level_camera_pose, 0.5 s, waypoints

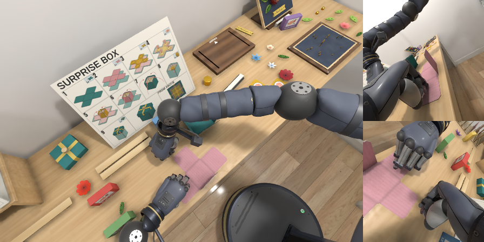R -75 637 167, 18 97 18, -63 26 -74, 0, tips 21 44 80, 17 48 125, 6 44 75, -10 40 66, -22 39 59. L -22 642 46, 33 86 38, -56 51 -65, 0, tips 21 -44 81, 17 -46 124, 6 -43 75, -10 -40 66, -23 -39 60. Base. Camera 653, -6 91 41, 100 6 0
R481659292518597518437526426000t500500500i500500500m500500500r500500500l500500500 L495661262533586538444551435000t500500500i500500500m500500500r500500500l500500500 B500500500

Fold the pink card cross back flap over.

R483660294520597517431526433000 L495663262533587538444550434000t500499500i496492501l500501500
